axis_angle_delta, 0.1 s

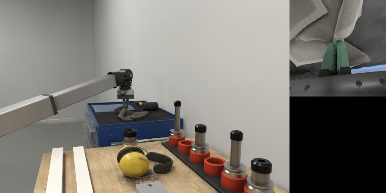R 977 619 116, 1 0 -100, -98 17 -1, 4. Camera 652 -731 369, 31 94 -14, 95 -31 0

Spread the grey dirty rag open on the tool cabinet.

position: 0.1 0.1 -0.2; gripper: 0.0
